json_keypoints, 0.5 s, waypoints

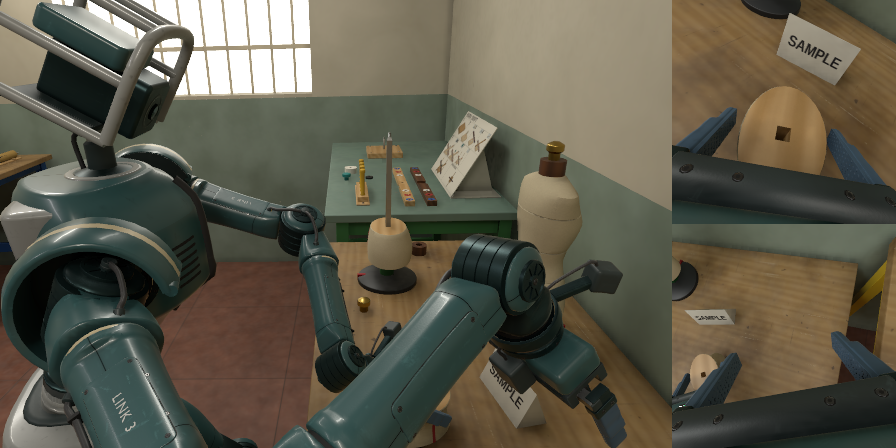R 534 -379 285, 54 9 -84, 18 -98 1, 110. L 491 -112 58, 74 21 -64, 28 -96 1, 110. Base. Camera 207 -718 651, 21 91 -37, 97 -23 -2
{"right": {"points": [469.9, -390.4, 386.0, 523.0, -315.4, 285.1, 545.8, -443.4, 285.8]}, "left": {"points": [402.9, -136.9, 135.4, 509.6, -174.2, 59.0, 473.1, -49.5, 57.5]}, "base": [0.0, 0.0, 0.000]}

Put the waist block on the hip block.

{"right": {"points": [469.9, -390.0, 386.1, 523.0, -315.0, 285.1, 545.9, -443.0, 285.9]}, "left": {"points": [402.7, -137.1, 135.6, 505.4, -161.0, 59.0, 476.9, -63.4, 57.9]}, "base": [0.1, -0.4, 0.000]}
